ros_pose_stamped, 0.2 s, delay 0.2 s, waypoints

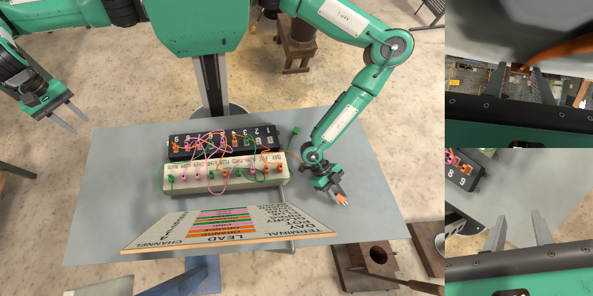R 435 -404 325, 18 19 -97, 69 -72 -1, 38. L 684 440 15, 72 48 -50, -56 83 -1, 38. Camera 818 36 818, -44 -2 -90, 9 99 -7
right_pose: {position: {x: 0.4345, y: -0.4040, z: 0.3247}, orientation: {x: -0.920, y: -0.368, z: -0.120, w: 0.053}}
right_gripper: {position: 0.0378}
left_pose: {position: {x: 0.6842, y: 0.4395, z: 0.0148}, orientation: {x: -0.253, y: 0.828, z: 0.142, w: 0.480}}
left_gripper: {position: 0.0378}

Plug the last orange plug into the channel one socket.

right_pose: {position: {x: 0.4348, y: -0.4043, z: 0.3242}, orientation: {x: -0.920, y: -0.368, z: -0.120, w: 0.053}}
left_pose: {position: {x: 0.6841, y: 0.4396, z: 0.0150}, orientation: {x: -0.253, y: 0.826, z: 0.144, w: 0.483}}
left_gripper: {position: 0.0000}
